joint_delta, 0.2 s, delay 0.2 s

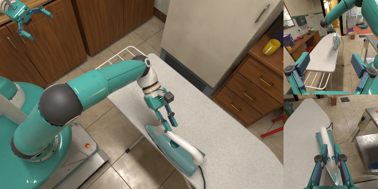R joints 6 20 98 104 -83 120, 450 -494 1088, -11 -81 -57, -99 13 0, 16. L joints 10 -10 137 73 72 39, 338 75 1202, 24 -97 -7, -95 -22 -22, 96. Torso joints 531. Camera 187 -559 1740, 37 30 -88, 71 -70 6

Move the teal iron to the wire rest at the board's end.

R514477562461569505536
